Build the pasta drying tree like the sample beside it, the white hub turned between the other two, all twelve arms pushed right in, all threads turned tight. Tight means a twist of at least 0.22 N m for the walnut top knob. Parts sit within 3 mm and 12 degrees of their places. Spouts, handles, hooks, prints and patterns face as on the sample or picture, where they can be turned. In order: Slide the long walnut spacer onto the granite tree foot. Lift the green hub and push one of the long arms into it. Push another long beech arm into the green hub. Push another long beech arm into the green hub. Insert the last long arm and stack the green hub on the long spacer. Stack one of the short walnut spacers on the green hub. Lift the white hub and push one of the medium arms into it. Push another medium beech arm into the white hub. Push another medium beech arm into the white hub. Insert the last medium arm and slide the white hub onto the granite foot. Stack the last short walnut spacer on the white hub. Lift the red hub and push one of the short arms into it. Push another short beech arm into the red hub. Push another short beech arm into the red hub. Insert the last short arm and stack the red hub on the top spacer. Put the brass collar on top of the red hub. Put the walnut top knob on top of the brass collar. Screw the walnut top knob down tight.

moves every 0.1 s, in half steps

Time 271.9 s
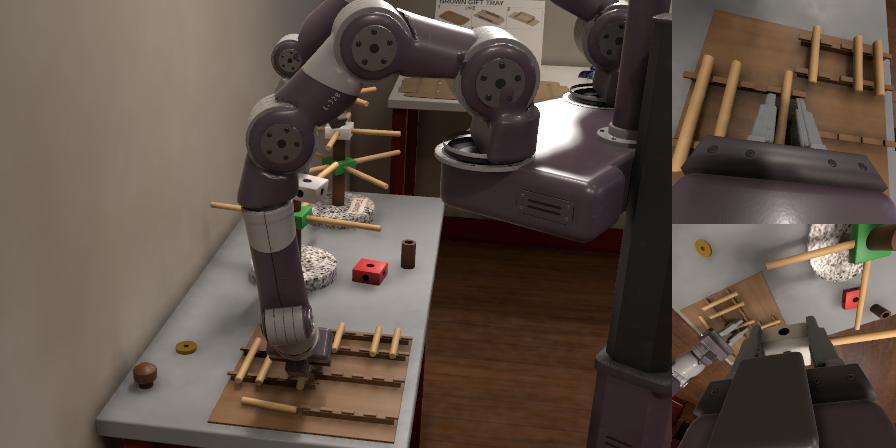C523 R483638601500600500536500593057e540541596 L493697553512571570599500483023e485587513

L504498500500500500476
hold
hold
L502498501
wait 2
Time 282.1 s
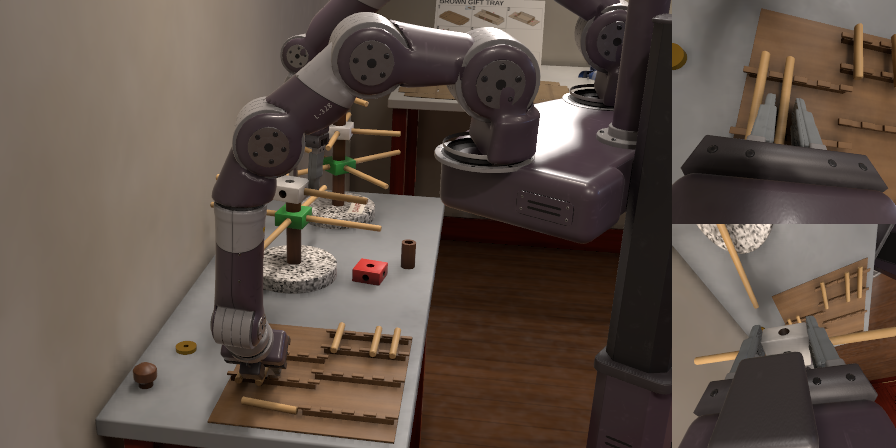C523 R484639601494599491593502464057e542539599 L476697551511571569599500484024e481588511

L503498499
hold
hold
hold
hold
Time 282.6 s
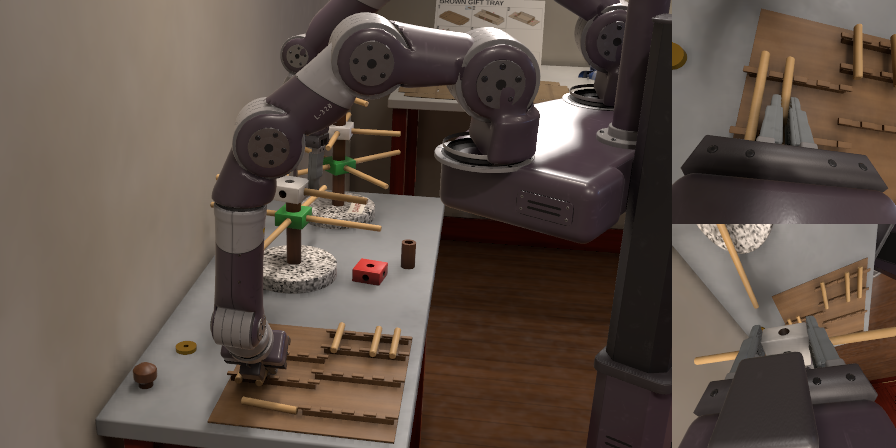C523 R484639601494599491593502464057e542539599 L476697551511571570599500484010e481588511

L502482501
L502462501
L502434504501502503500
L499408509502506508500
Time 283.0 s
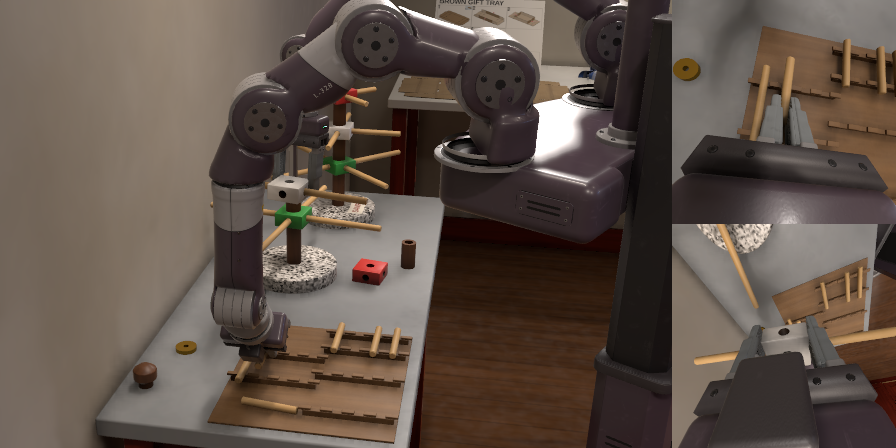C523 R484639601494599491593502464057e542539599 L476687551510571570599502483010e481580511

L491388515505510515500
L486376522507514519500
L485370528508516521500
L485370528509518524500
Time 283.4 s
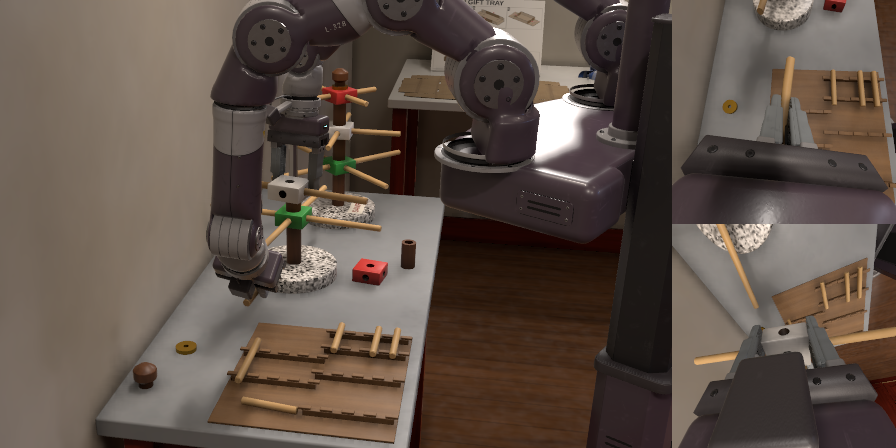C523 R484639601494599491593502464057e542539599 L472661556506570571595518474010e482556514

L485372528509518524500
L487380532508516521500
L498410541507512516500
L508444547504508509500
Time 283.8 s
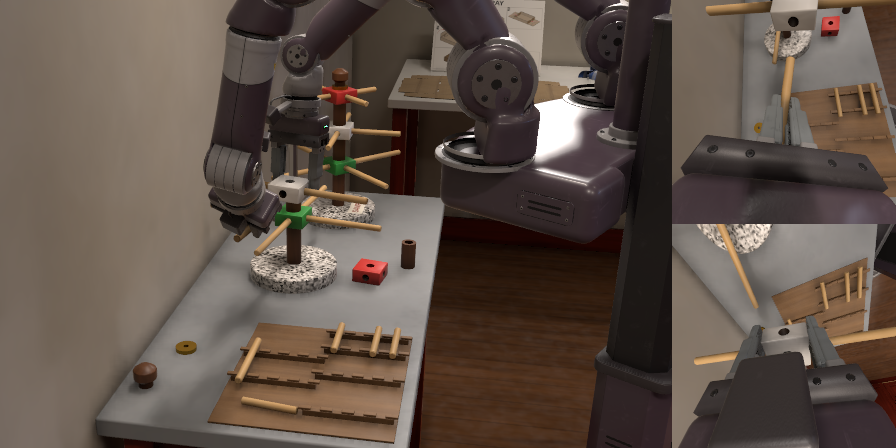C523 R484639601494599491593502464057e542539599 L470640563504568574589532466010e489536519

L511474542502504504500
L513490529
L509496515
hold
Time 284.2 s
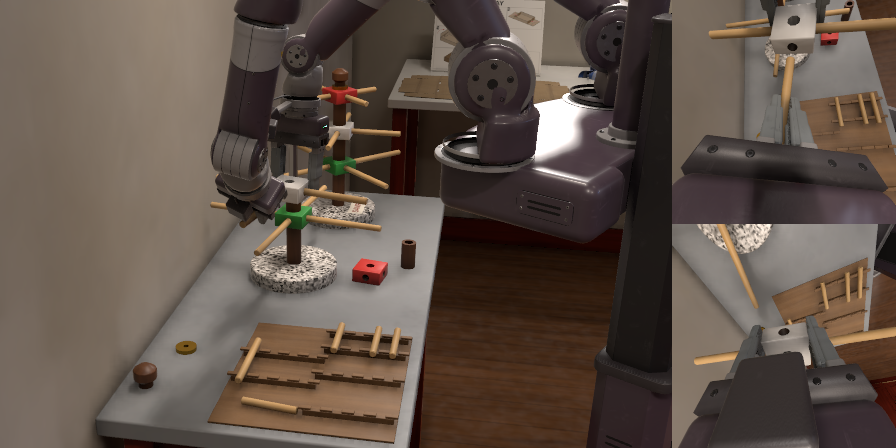C523 R484639601494599491593502464057e542539599 L472638569504567574588533466010e492533523

hold
L503498499
hold
L505498508
L511496516
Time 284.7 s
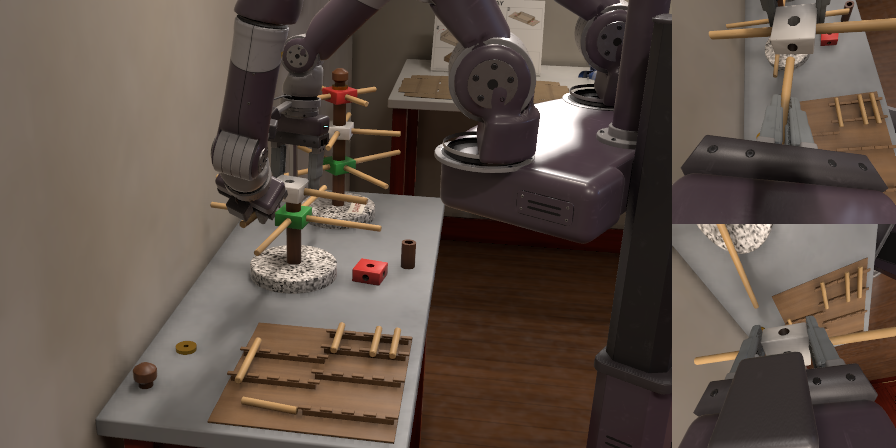C523 R484639601494599491593502464057e542539599 L472638569504567574588533466010e492533524

L513496520
L510496518
L510500518503502499500
L510504522508502498500
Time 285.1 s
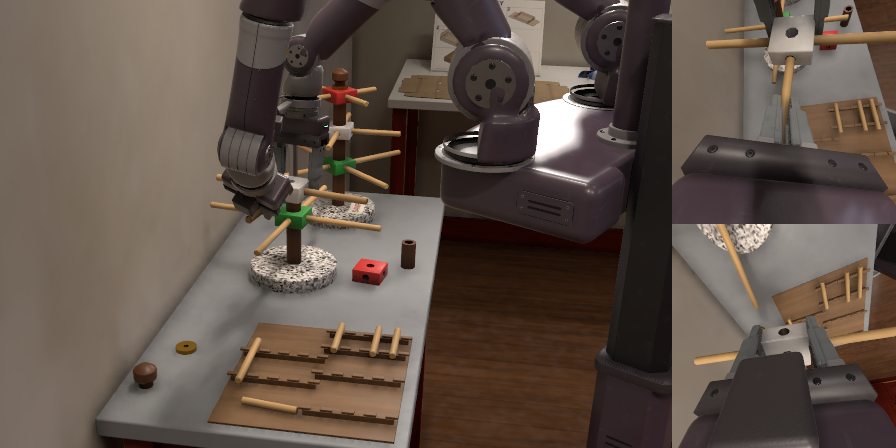C523 R484639601494599491593502464057e542539599 L474638573504567574588533465010e492533526

L509504520
L508500514
hold
hold
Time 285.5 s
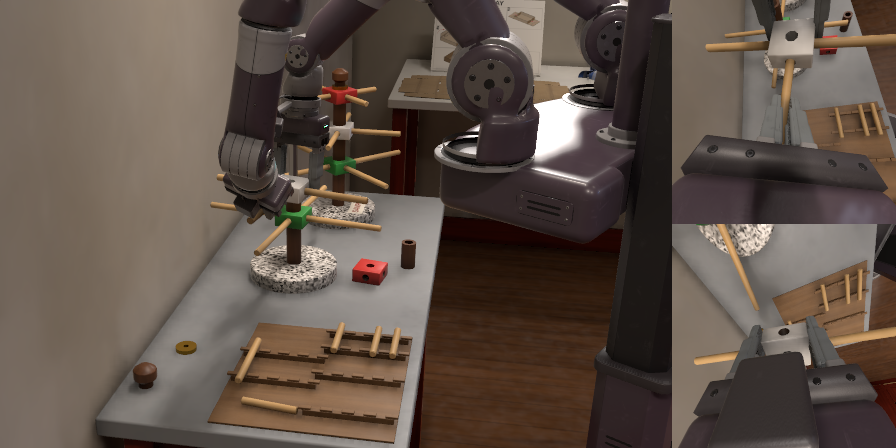C523 R484639602495600492593502464057e542539599 L474638575505565576588533466010e492535527

hold
L507500511
L509498515
L512498519
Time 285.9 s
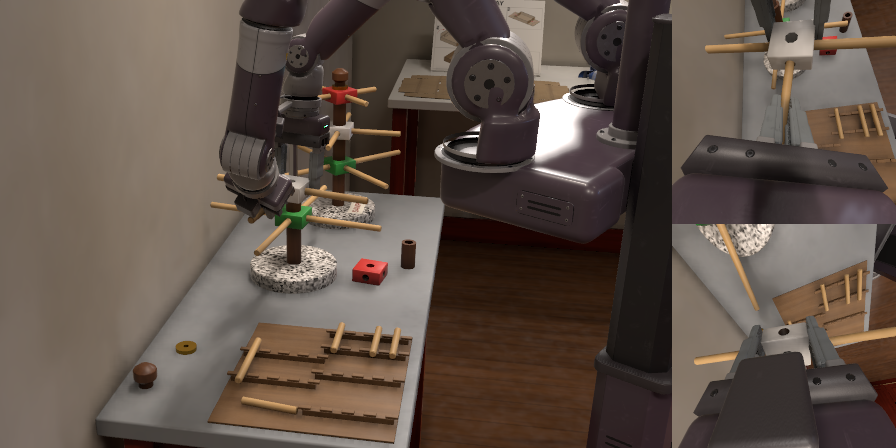C523 R484639602495600492593502464057e542539599 L474638576505565576588533466010e492535528

L512498522
L514498527
L514498530
L511498523
